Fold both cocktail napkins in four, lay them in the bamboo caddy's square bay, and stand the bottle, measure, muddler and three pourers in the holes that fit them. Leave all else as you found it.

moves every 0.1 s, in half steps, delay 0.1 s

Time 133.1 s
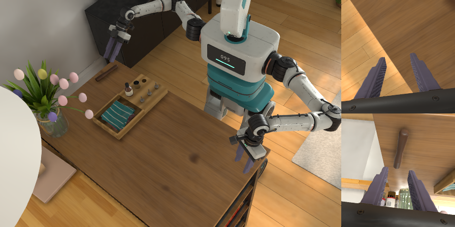C553 R385833591451571450571500430042e483797661 L546825417484598493456500590051e627778439

R475560476e475504492
R479558480e481510493
R485552486
R491544492
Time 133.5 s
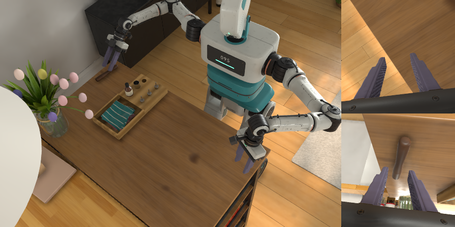C553 R380845586450571450571500430042e478798659 L546825417484598493456500590051e627778439

R494536494
R498520496
hold
hold
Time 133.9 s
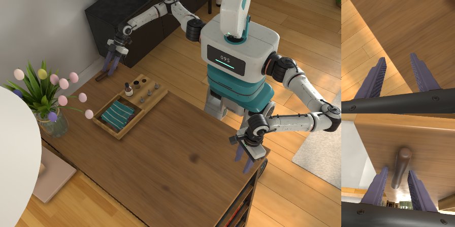C553 R380850585450571450571500430042e477798659 L546825417484598493456500590051e627778439

R500500500500502500460
R500500500500502500460
R500500500500500500460
hold
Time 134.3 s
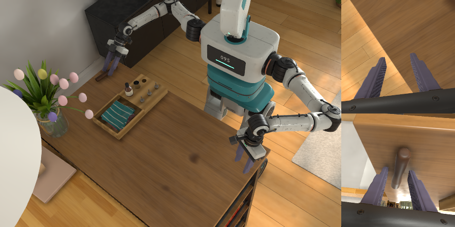C553 R380850585450571450571500429042e477798659 L546825417484598493456500590051e627778439

hold
R500500500500500500479
hold
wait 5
R500478500499502497500
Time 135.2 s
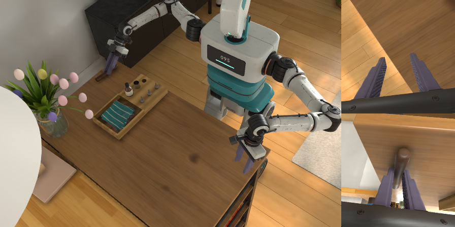C553 R380850585450571450571500429018e477798659 L546825417484598493456500590051e627778439

R502456501500506493500
R505440499499510486500e486488496
R511436497498516480500e481488493
R515448495498520476500e476486490
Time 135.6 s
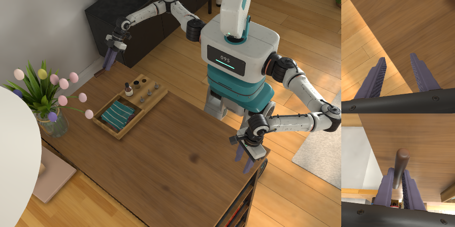C553 R381838585453575453564493424018e475795658 L546825417484599493456500590051e627779439

R518462494499522471500
R519472495498522468500
R523476493496524467500
R524476491497526466500
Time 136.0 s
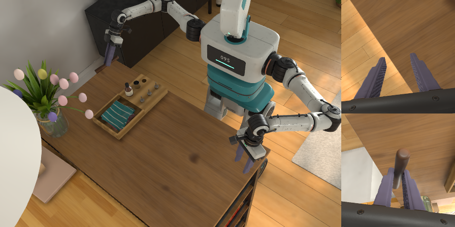C553 R385831584464584459547478414018e468792655 L546825417484598493456500590051e627778439

R525474489496526465500
R525474489497528463500
R527474490497528463500
R530476490497528463500
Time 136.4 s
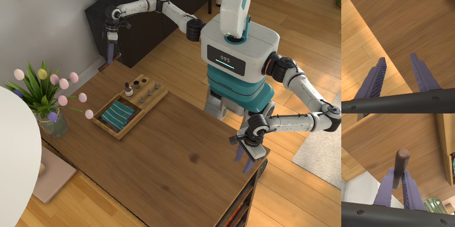C553 R391826582480591462520466408018e461789650 L546825417484598493456500590051e627778439

R531476488497528463500
R532478486498526464500
R534480486498526464500
R538482483497528463500
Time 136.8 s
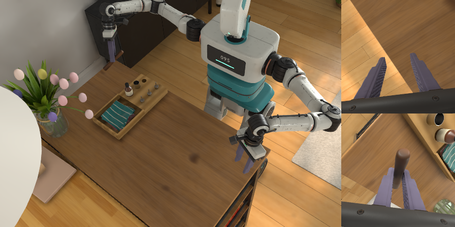C553 R398821579498593463491463408018e455787646 L546825417484598493456500590051e627778439

R540482480496528465500
R543486479496526465500
R546490478497526463500
R549492476497528463500
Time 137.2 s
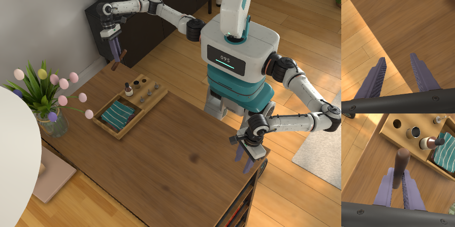C553 R408818575515590459462467413018e453786644 L546825417484598493456500590051e627778439

R550494474497528463500e501504503
R550496474497528463500e503506507
R551496473497528463500e511504509
R553496471497528463500e515502514
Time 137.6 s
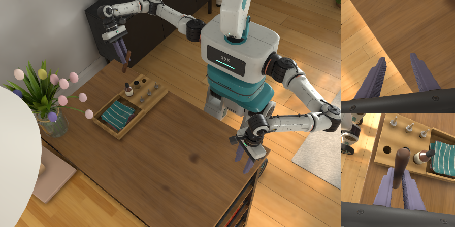C553 R419817569529583452437479425018e454787645 L546825417484599493456500590051e627779439

R551496473495526462500e517504515
R551498473496526465500e520504514
R550502472496524467500e523504516
R546512474497516477500e524502519
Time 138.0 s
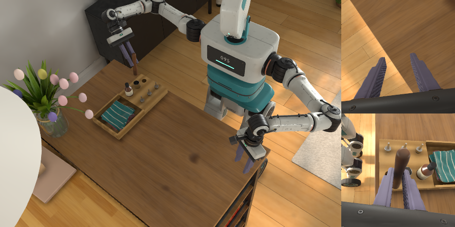C553 R430817563540572443420496440018e458788648 L546825417484598493456500590051e627779439

R537522480497508489500e520504514
R522518490
R507506497500500500500
hold
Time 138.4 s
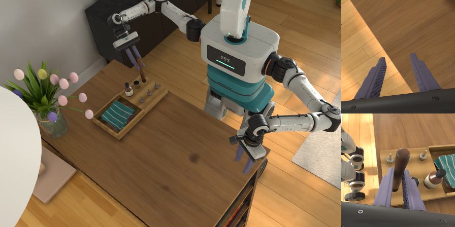C553 R435820560541570441418500443018e461788650 L546825417484598493456500590051e627779439

hold
R499516502
R501534503
R502536501
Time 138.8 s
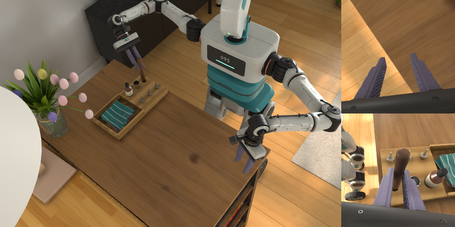C553 R435823560541570441418500442018e461788651 L546825417484598493456500590051e627779439

R500532500
R498532499
R499534502
R499522502
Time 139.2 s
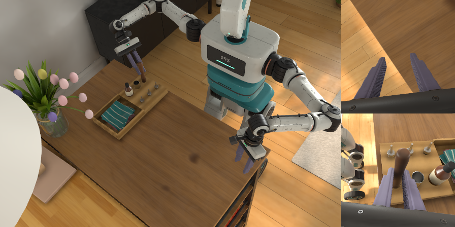C553 R435831560541570441418500442018e462788651 L546825417484598493456500590051e627779439

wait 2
R500502500500500500507
hold
R500500500500500500518
hold
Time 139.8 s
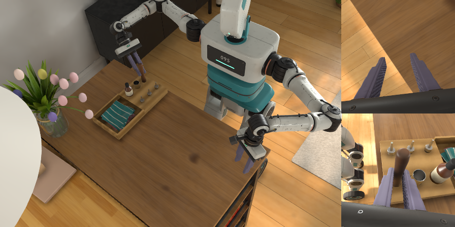C553 R435832560541569441418500442021e462788651 L546825417484598493456500590051e627779439

hold
hold
R496498502500500500504
R491494511
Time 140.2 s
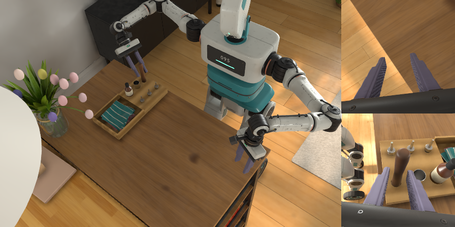C553 R435832561541570441418500442040e462788651 L546825417484598493456500590051e627779439

R482488526502500501503
R470480545505500503500
R465472551513500510509e498502496
R468466546521500515500e490502494
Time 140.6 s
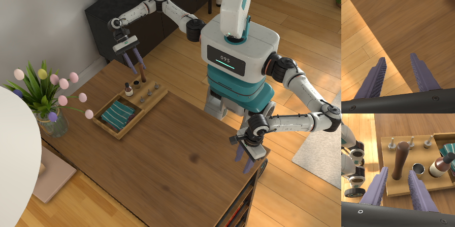C553 R430828568540572443418500443051e462788652 L546825417484598493456500590051e627779439

R474466536528500519508e486498492
R479468532530500520500
R483472525525500517504
R486478520519500511500
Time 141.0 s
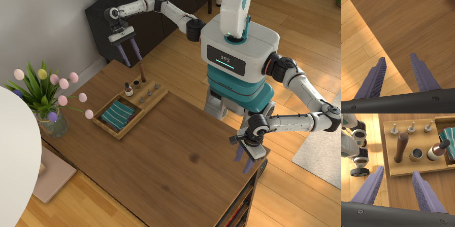C553 R425821575528586458418499443064e459787649 L546825417484598493456500590051e627779439

R490486513512500507500
hold
R499500502502500501500
hold
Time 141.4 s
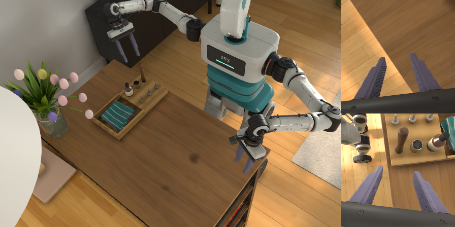C553 R423818578524590465418500443064e458786648 L546825417484598493456500590051e627779439

hold
hold
hold
hold
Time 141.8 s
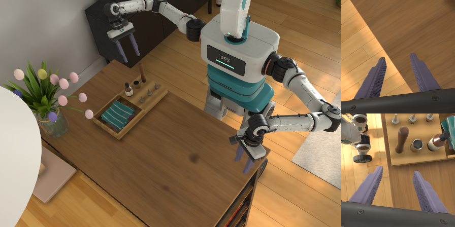C553 R423818578524591465418500443064e458786648 L546825417484598493456500590051e627779439

hold
hold
hold
hold
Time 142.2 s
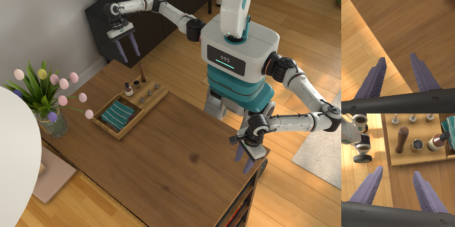C553 R423818578524591465418500443064e458786648 L546825417484598493456500590051e627779439

done
